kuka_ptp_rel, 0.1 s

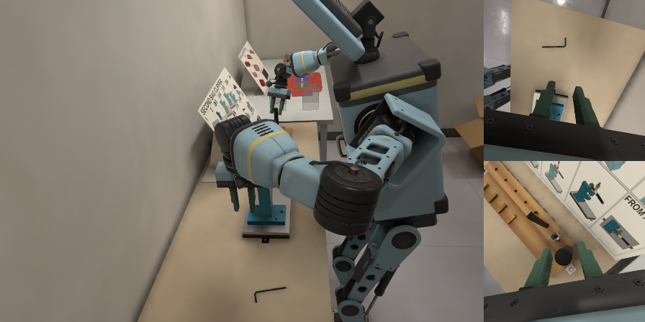R joints 96 88 -106 68 -55 67 88, 361 -640 113, 21 37 -91, 87 -50 0, 40. L joints 133 70 -111 122 -77 92 -40, 366 342 291, 0 0 -100, 100 0 0, 30. Torso joints 498. Base. Camera 208 1034 851, 18 -84 -52, -98 -15 -11

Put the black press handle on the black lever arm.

R: PTP_REL {A1 -0.07, A2 -0.01, A3 -0.02, A4 -0.04, A5 0.08, A6 -0.06, A7 -0.08}
R: GRIP(0.0)
